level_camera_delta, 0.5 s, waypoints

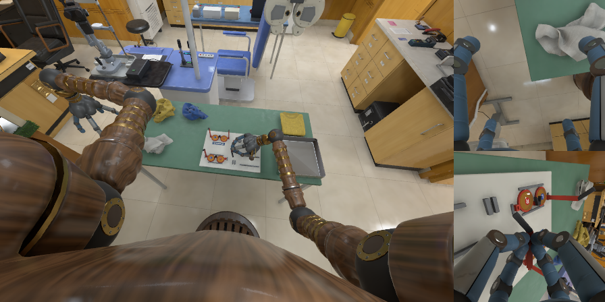R 50 852 494, -75 65 11, -31 -49 82, 8, tips 0 -13 179, 14 3 180, 2 15 179, -13 -2 179. L -713 684 565, 0 100 0, 89 0 46, 195, tips 0 110 179, 110 0 179, 0 -110 179, -110 0 179. Camera 946, 0 87 49, 100 0 0

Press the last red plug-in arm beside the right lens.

R486490489441536554492t500506497i489497494m498491495r509502495 L500500500
